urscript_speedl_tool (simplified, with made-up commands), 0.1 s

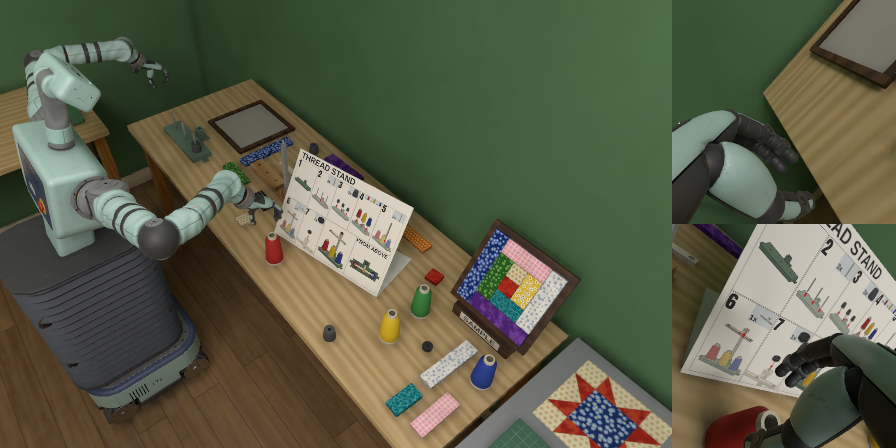R -207 1130 1094, 0 100 1, 95 -1 33, 54, tips 13 6 105, 20 73 105, 6 72 105. L -703 1136 1855, 0 100 0, -79 0 -62, 27, tips 13 -20 105, 20 -59 106, 5 -59 105. Base. Camera 1287, 0 72 69, 100 -1 0

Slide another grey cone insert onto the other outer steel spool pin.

right: speedl(in_tool([-0.220, 0.070, 0.057, 0.03, 0.01, 0.33]), a=5)
right: rq_move(83)
right: set_thumb([0.000, 0.000, 0.000])
right: set_index([0.000, 0.000, 0.000])
right: set_middle([0.000, 0.000, 0.000])
left: speedl(in_tool([0.000, 0.000, 0.000, 0.00, 0.00, 0.00]), a=5)
left: rq_move(171)
left: set_thumb([0.000, 0.000, 0.000])
left: set_index([0.000, 0.000, 0.000])
left: set_middle([0.000, 0.000, 0.000])
set_base([0.000, 0.000, 0.00])
